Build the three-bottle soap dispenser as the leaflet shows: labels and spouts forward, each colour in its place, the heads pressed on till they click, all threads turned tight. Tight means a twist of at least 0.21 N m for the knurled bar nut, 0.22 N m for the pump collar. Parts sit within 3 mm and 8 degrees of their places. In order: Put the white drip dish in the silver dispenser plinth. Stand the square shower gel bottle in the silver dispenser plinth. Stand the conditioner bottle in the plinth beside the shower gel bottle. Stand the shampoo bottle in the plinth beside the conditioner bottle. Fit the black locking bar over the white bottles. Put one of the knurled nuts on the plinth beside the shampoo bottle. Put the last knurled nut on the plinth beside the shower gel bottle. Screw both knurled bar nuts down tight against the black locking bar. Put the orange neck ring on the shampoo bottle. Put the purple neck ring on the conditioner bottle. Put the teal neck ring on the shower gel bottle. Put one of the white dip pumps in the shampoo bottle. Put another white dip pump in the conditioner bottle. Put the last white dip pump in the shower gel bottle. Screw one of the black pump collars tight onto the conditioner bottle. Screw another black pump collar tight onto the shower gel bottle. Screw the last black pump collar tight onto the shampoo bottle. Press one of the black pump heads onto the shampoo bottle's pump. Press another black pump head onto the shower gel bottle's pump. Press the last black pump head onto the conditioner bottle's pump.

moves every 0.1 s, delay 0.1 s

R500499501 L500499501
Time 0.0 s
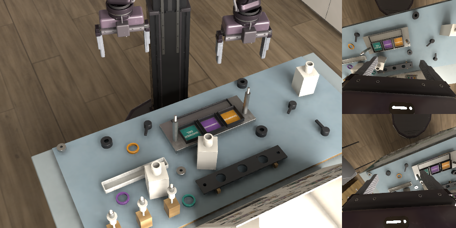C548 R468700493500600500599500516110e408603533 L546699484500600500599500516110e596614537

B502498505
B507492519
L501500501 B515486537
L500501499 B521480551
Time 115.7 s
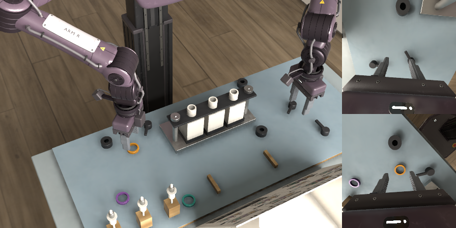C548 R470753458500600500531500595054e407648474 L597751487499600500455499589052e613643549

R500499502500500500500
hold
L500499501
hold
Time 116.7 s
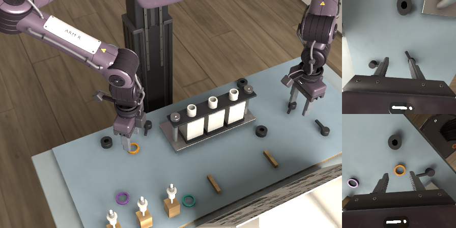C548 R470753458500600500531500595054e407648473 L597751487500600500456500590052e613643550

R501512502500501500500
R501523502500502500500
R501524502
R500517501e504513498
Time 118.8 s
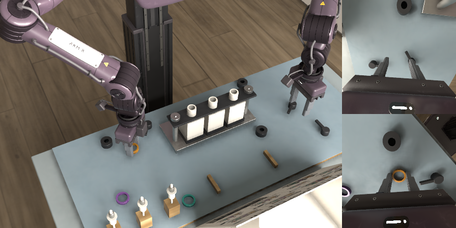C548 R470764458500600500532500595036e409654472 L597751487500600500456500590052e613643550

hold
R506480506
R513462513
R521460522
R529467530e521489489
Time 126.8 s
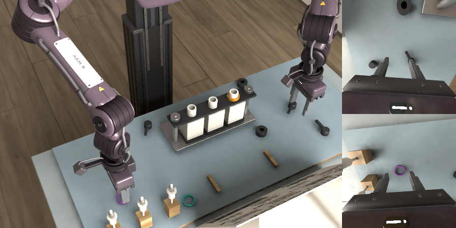C548 R466756415500600500456500590053e423651466 L597751487500600500456500590052e613643550

R501519503
R500512501
hold
R500500502
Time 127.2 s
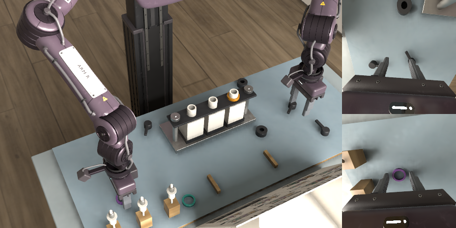C548 R466763416500600499456500590053e424654465 L597751487500600500456500590052e613643550

R500499502500500500472
hold
hold
hold
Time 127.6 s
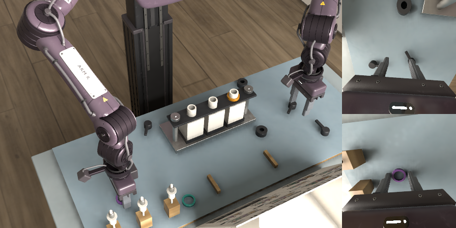C548 R466763416500600500456500590036e425654465 L597751487500600500456500590052e613643550

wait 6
R501498502
hold
hold
hold
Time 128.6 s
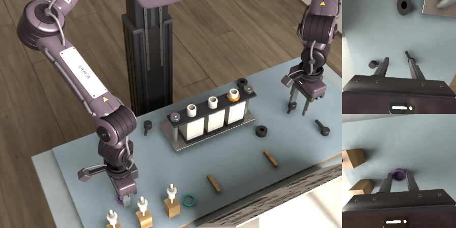C548 R466763416500600499456500590035e425654465 L597751487500600500456500590052e613643550

R503480504
R508462509
R515457517
R523462525
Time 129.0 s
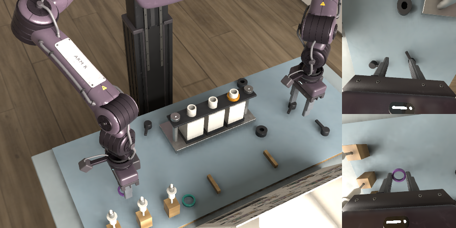C548 R470751420500600499456501590035e421649467 L597751487500600500456500590052e613643550

R529467530e506485499
R532473533
R534477534
R535481535
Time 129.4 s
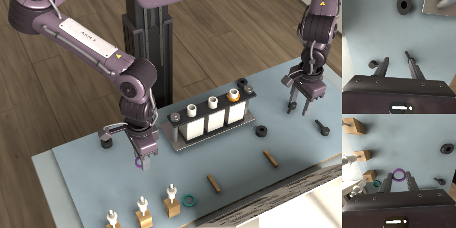C548 R484738433500600499456501590035e422643466 L597751487500600500456500590052e613643550

R536483536e522488495
R536483537e527484495
R535483536e529480497
R535484537e531481498
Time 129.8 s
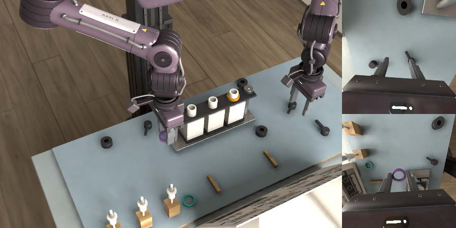C548 R500731449500600499456501590035e432636465 L597751487500600500456500590052e613643550

R535484536e531487498
R536484536e533490499
R536485536e536485502
R535485536e537483505
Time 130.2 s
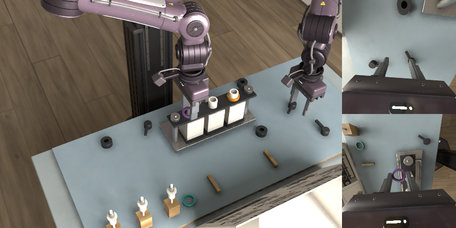C548 R516724464500600499456501590035e446630465 L597751487500600500456500590052e613643550

R533487534
R530492531e533493506
R520502522e526493506
R510510512e517499503
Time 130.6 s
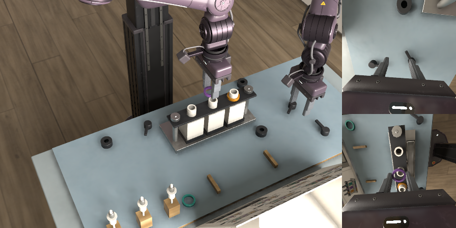C548 R529722477499600499456500590035e460625468 L597751487499600500456500590052e613643550

R503508505501499499500e507503500
R499503501
hold
hold
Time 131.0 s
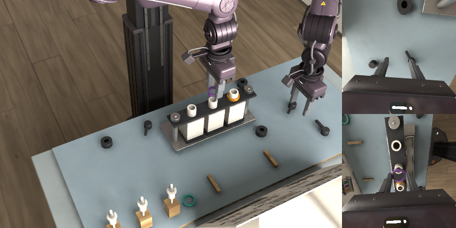C548 R530724478500600500455500590035e462626468 L597751487500600500456500590052e613643549

hold
hold
R498500500
hold
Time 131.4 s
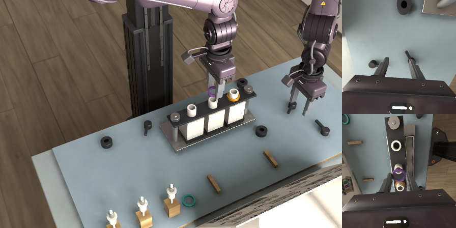C548 R530724478500600500455500589035e462626468 L597751487499600500456500590052e613643550

hold
hold
R498506500
R498513499
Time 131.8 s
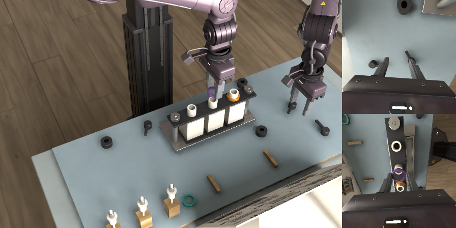C548 R529725478500600500455500590035e462626467 L597751487499600500456500590052e613643550

R498513500
R498510500
R498509500
R499508501
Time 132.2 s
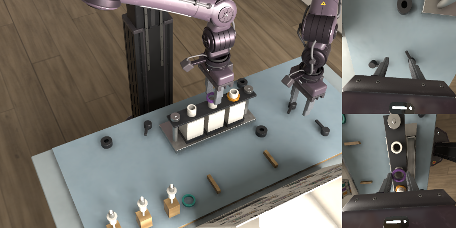C548 R529731477500600500455500589035e462629467 L597751487499600500456500590052e613643550

R499509501
R499511501
R499510500
R498508500
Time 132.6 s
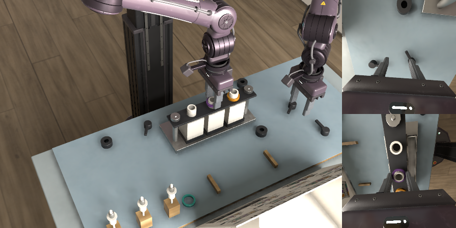C548 R529735477500600500455500590035e464632466 L597751487499600500456500590052e613643550

R498504501
R498501501
hold
hold
R498501501500500500514
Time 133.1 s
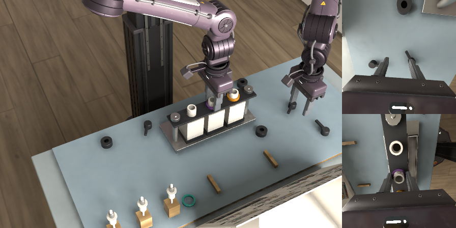C548 R529736477500600500455500589035e464633466 L597751487499600500456500590052e613643550

hold
hold
R498500501
hold
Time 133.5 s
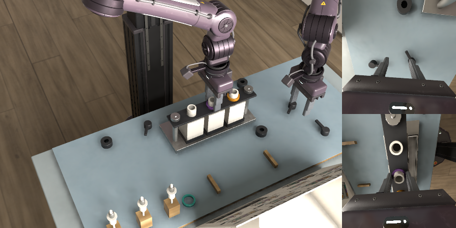C548 R529736477500600500455500589045e464633466 L597751487499600500456500590052e613643550

hold
R499489500
R499470499e496482505
R495462488499500501500
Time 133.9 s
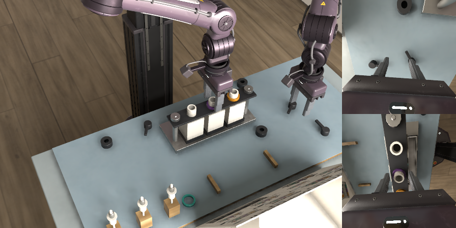C548 R529731477500600500455500589049e462629467 L597751487499600500456500590052e613643550

R490470471499500502500
R486487459499501502500
R484504453499501503500
R485515452499500503503
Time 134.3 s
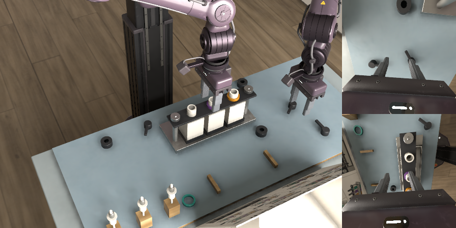C548 R524724461496600498456500590049e458625467 L597751487500600500456500590052e613643550

R485520453499500502500
R485522454498500502504e508512497
R485523455498500503500e512514498
R486522455498500502500e512522496
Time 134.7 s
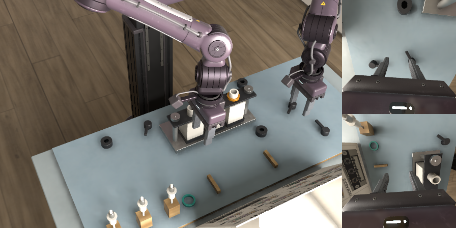C548 R518734440492600497456499590053e460631466 L597751487499600500456500590052e613643550

R486524456498500502500e511530495
R485525456498500502500e516532497
R486525458498500502500e520534500
R488525465498500502500e520534501
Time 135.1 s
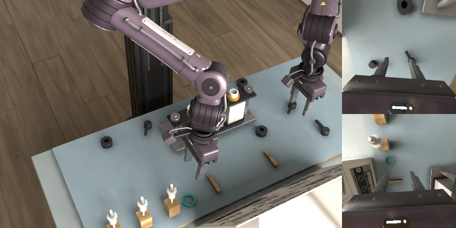C548 R512745420489599495456499590053e465643464 L597751487500600500456500590052e613643550

R492525478e518534503
R496519490498500501500
R498509498
hold
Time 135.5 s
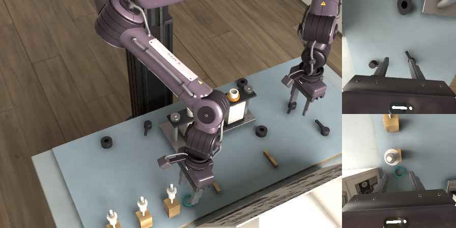C548 R510753413487599494456500590053e469652465 L597751487500600500456500590052e613643550

hold
hold
hold
R500512502
R501524503
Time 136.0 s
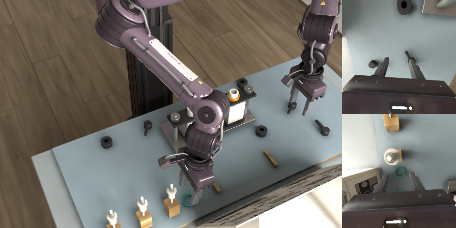C548 R510753413487599493456500590053e470654465 L597751487500600500456500590052e613643550

R500524503
R499517502500500499500e508521505
R498509502
R497502502500500500500
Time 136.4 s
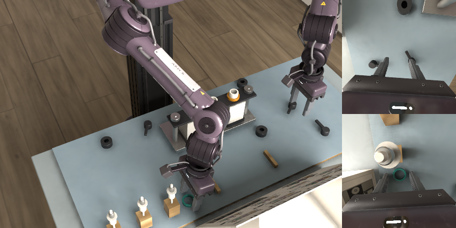C548 R511763413488599494456500590053e472661467 L597751487499600500456500590052e613643550

hold
R498499503500500500472
hold
hold
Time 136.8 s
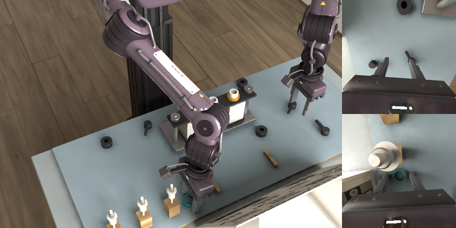C548 R511763413488599494456500590053e472661467 L597751487499600500456500590052e613643550

hold
hold
hold
hold
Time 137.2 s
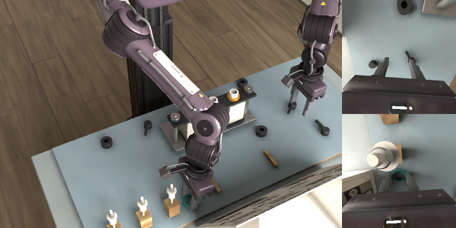C548 R511763413488599494456500590035e472661467 L597751487499600500456500590052e613643550

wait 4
R498499503
hold
hold
hold
R498483513
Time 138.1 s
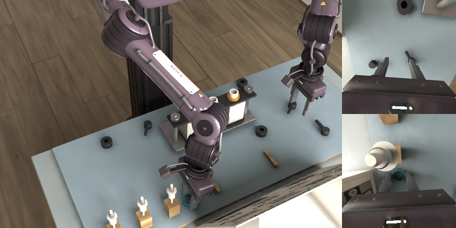C548 R511763414488599494456500590035e472661466 L597751487499600500456500590052e613643550

R499467526
R500462535
R500465542
R501465544e484475498
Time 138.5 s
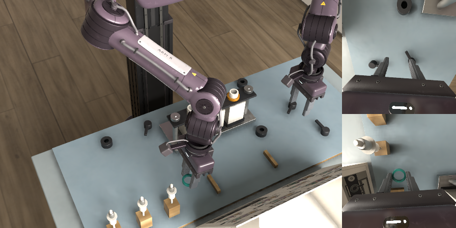C548 R511749427488599493456501590035e458649463 L597751487500600500456500590052e613643550

R502466544e493466502
R502468545e498464505
R501469546e500466507
R501468546e499471507
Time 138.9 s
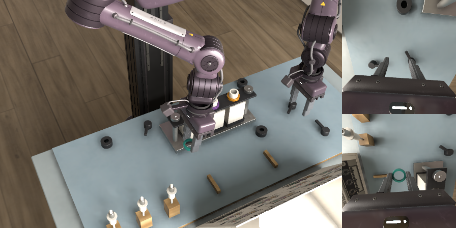C548 R512735447488599493456501590035e454634464 L597751487499600500456500590052e613643550

R501469546e501472508
R501471544e503474509
R501476540e506474511
R501491530e508486507
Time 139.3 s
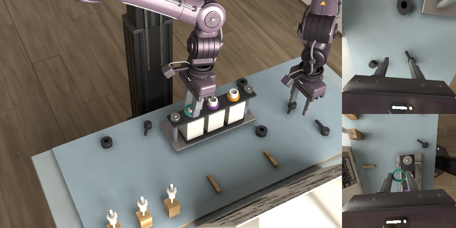C548 R513722465488599493456501590035e454621468 L597751487499600500456500590052e613643550

R500504518e508499502
R500507508
hold
hold
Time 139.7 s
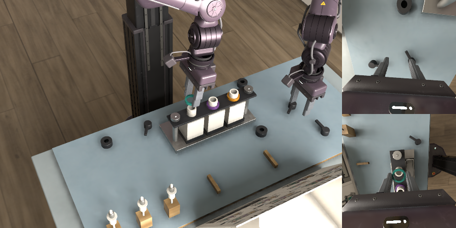C548 R513724470487599494456500590035e456621469 L597751487499600500456500590052e613643550

hold
R499506502
R500513501
R500514501
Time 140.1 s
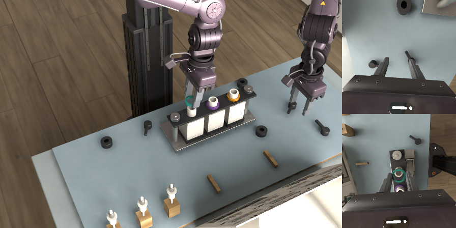C548 R513727470488599494456500590035e457623468 L597751487500600500456500590052e613643550

R499511500
R498509501
R499507501
R499509501
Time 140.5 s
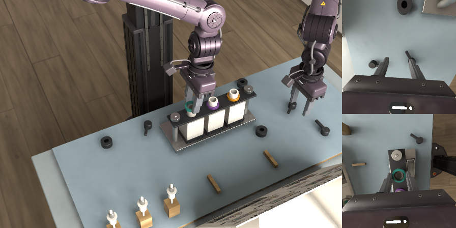C548 R513731470488599494456500590035e458625467 L597751487499600500456500590052e613643550

R499511501
R499510500
R499508500
R499505501
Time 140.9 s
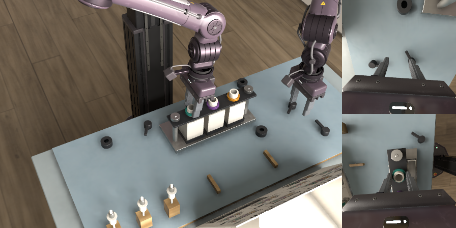C548 R514736470488599494456500590035e459628466 L597751487499600500456500590052e613643550

hold
hold
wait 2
R499499500
R499499499
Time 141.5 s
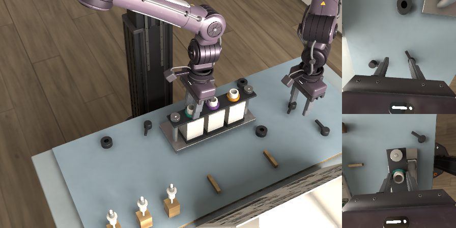C548 R514736470488599494456500590035e459628466 L597751487499600500456500590052e613643550

hold
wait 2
R499500501500500500514
hold
hold
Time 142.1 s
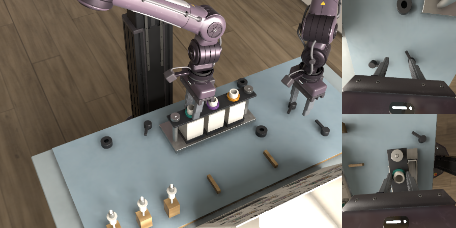C548 R514736470488599494456500590035e459629466 L597751487499600500456500590052e613643550

hold
R499499501
hold
R499489500
R499472499e494483505
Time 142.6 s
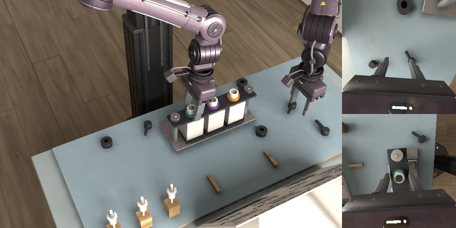C548 R514736470487599494456500590049e459628467 L597751487499600500456500590052e613643550

R497463490501500499500e487479506
R493466477501500498500
R490474464501500497496
R488483457501500497500
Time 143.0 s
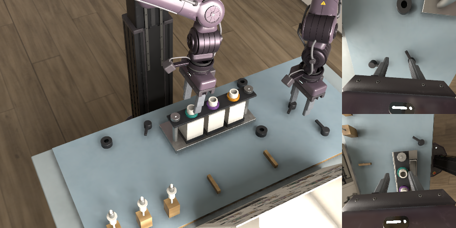C548 R512722462490599495456500590049e450620469 L597751487499600500456500590052e613643550

R488491454501500498490
R488495453501500498500
R488497454501500498495e499502499
R489498455501500497500
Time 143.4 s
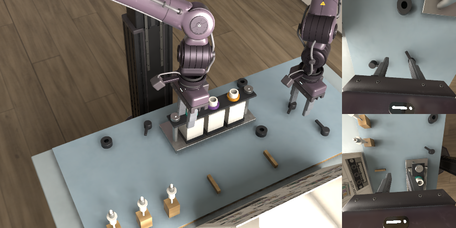C548 R507718441493600497456500590034e446621468 L597751487499600500456500590052e613643550

R489499454
R488500453500500498500
R488502454501500497500e513518493
R488503455501500497500
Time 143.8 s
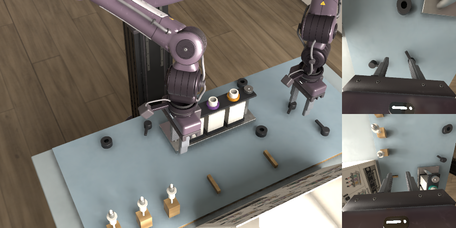C548 R502718420497600499456500590034e449625467 L597751487500600500456500590052e613643550

R490507463500500498497
R494512476500500499497e517522495
R496512489500500499497e512521495
R498506498
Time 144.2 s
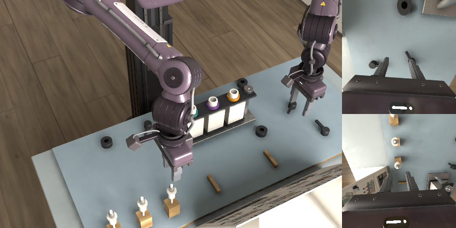C548 R499722406500600501456499590031e454633464 L597751487500600500456500590052e613643550

R499501501
R500499502499500500500
hold
R499499502
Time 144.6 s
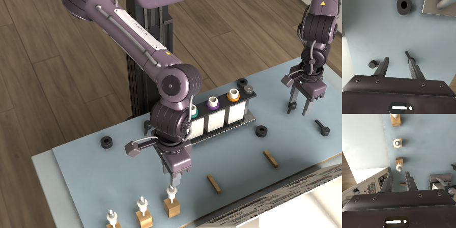C548 R499723406500600500456500590031e454633464 L597751487500600500456500590052e613643550

hold
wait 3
R499499503
hold
hold
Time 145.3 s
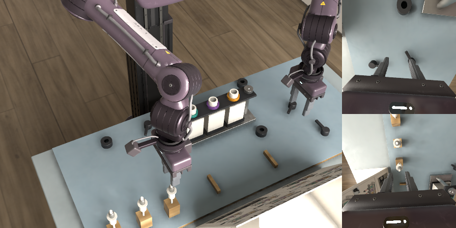C548 R499723406500600500456500590031e454633464 L597751487500600500456500590052e613643550

R499500502
hold
R499502502
R499513503
R500524503500501500500
